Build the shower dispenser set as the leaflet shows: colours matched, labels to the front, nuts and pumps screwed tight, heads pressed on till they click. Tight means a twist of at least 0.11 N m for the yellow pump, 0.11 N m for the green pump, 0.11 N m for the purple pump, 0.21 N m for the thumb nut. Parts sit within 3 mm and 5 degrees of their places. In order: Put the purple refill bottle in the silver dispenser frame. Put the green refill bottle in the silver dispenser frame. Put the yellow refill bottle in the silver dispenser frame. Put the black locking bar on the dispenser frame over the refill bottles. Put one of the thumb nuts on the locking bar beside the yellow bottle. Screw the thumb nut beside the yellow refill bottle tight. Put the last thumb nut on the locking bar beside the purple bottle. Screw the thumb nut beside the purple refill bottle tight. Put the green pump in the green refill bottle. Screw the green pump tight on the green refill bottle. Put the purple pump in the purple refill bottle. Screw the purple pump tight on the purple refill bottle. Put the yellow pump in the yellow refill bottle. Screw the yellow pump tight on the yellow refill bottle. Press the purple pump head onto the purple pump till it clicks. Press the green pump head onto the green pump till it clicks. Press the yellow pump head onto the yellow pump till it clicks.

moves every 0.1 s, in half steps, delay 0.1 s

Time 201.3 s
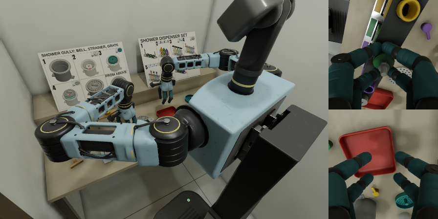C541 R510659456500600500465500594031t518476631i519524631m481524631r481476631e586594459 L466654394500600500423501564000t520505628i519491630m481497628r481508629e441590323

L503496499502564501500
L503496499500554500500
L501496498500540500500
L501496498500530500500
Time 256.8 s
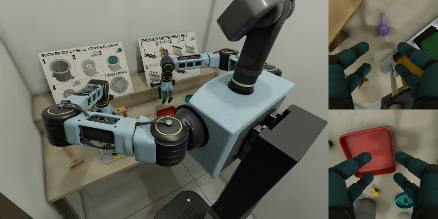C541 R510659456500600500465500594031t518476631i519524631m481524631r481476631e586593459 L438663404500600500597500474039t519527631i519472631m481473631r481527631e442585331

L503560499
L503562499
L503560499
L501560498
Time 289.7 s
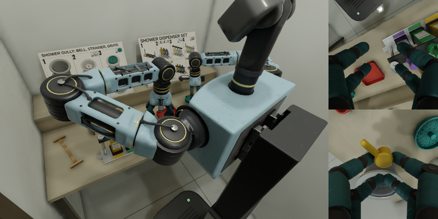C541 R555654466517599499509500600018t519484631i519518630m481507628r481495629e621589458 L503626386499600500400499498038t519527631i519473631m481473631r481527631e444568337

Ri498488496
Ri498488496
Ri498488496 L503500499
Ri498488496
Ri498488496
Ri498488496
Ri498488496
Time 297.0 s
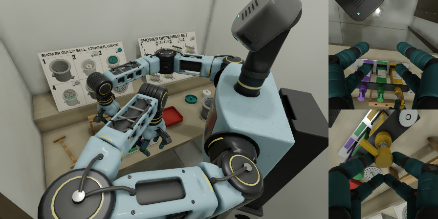C541 R452641390505599517403500526017t519484631i519518630m481507628r481495629e508586431 L497626348500600500419500442038t519527631i519473631m481473631r481527631e476568275

R504510501i496488496
R502512501i495488496
R502514501i495488496
R502514501i495488496
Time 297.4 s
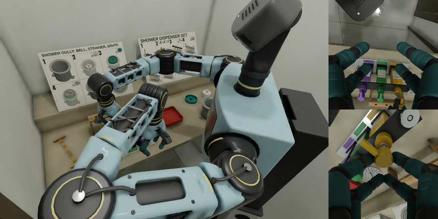C541 R452642390504599517403500524017t519484631i519518630m481507628r481495629e508587431 L497626348500600500419500442038t519527631i519473631m481473631r481527631e476568275

Ri495488496
R504506501i495488496
Ri495488496
Ri495488496
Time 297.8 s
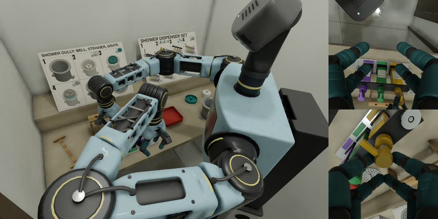C541 R452644390504599517403500524017t519484631i519518630m481507628r481495629e508588431 L497626348500600500419500442038t519527631i519473631m481473631r481527631e476568275

Ri495488496
Ri495488496
Rt501510496i495485494m500491496r500509495
Rt501517492i496475488m500481489r500519488
R503502499t500521490i496468483m500475484r500525483
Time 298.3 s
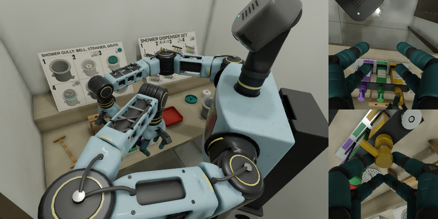C541 R452644390504599517403500524017t519485631i519518630m481507628r481495628e508588431 L497626348500600500419500442038t519527631i519473631m481473631r481527631e476568275

R503502499i496468483
R503504499i496468483
R502506501i496468483
R502510501i496468482
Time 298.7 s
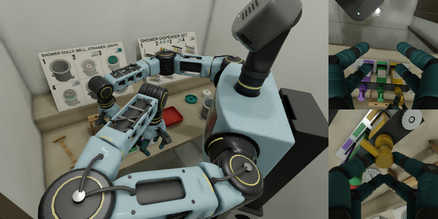C541 R452644390504599517403500524015t519486630i519517630m481506628r481496628e508588431 L497626348500600500419500442038t519527631i519473631m481473631r481527631e476568275

R502514501i496468482e498500495
R502516501i496468483
R504518501i496468483
R504518501i496469483
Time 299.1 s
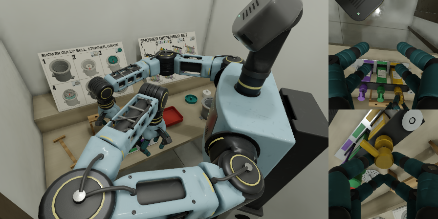C541 R452646390504599516403500524015t519486630i519517630m481506628r481496628e508588431 L497626348500600500419500442038t519527631i519473631m481473631r481527631e476568275

R502516501i496468483
R502512501i496468483
Ri496469483
Ri496469483
Ri496468483
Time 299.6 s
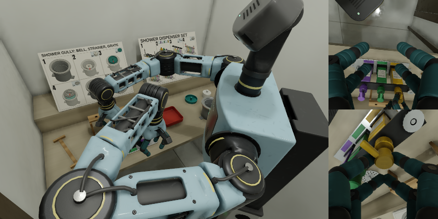C541 R452647390504599516403500524015t519486630i519517630m481506628r481496628e508588431 L498626348500600500419500442038t519527631i519473631m481473631r481527631e476568275

Ri496468483
R502510501503500499500t500515494i498475489m500481489r500519489
R502508501t500505498i499491497m500493497r500507497
Rt500499500i500501500m500501500r500499500
Rt500497500i500503500m500503500r500497500
R504502501t500495500i500505500m500505500r500495500
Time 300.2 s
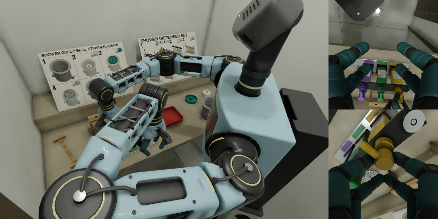C541 R452647390504599517403500524018t519485630i519519630m481508629r481494629e508588431 L497626348500600500419500442038t519527631i519473631m481473631r481527631e476568275

R504488501498500499500t500481501i500518501m500521502r500477502
R509472504496500500500t500481501m500522502r500476502
R524450505490500503500t500488501i500510501m500519502r500479502
R542430508490500503500t500497500i500502500m500511501
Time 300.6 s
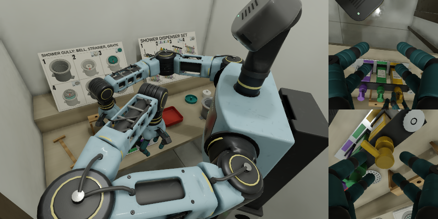C541 R452646390504599516403500524049t519467631i519533631m481525630r481475630e508588431 L497626348500600500419500442038t519527631i519473631m481473631r481527631e476568275

R570418513488500502500
R594412518488500502500i500499500r500497500
R608418521487500501500e547472588
R608428521487500501500e550478580
